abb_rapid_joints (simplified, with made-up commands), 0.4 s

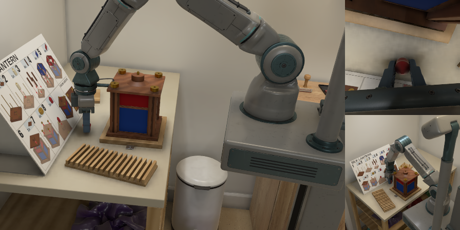R joints -9 54 -10 93 14 34 147, 615 24 19, 1 0 -100, -42 91 -1, 25. Torso joints 550. Base. Camera 171 1045 619, 14 -89 -44, -98 -20 8
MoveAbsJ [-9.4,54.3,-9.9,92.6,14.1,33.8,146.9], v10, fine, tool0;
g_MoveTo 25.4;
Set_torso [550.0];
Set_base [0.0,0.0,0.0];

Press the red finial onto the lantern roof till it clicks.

MoveAbsJ [-11.3,44.5,-12.6,94.9,13.1,41.6,147.0], v300, fine, tool0;
g_MoveTo 15.6;
